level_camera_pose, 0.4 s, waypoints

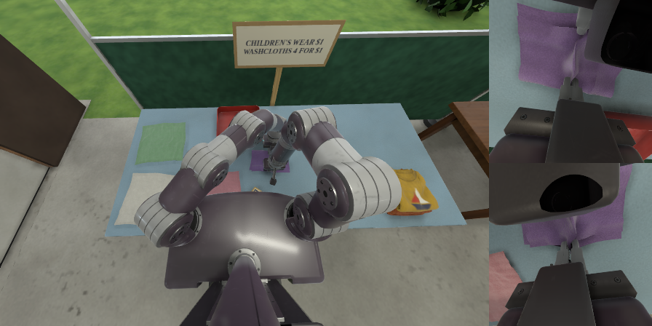R 134 802 341, -1 98 19, 100 0 3, 8. L 140 803 441, 0 100 -7, -100 0 -3, 3. Base. Camera 843, 0 91 42, 100 0 0
R534701335499598519600500503008 L535701360500600493400500497003 B500500500

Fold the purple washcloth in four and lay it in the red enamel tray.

R533698335499598518600500504006 L535698360500600493400500497000
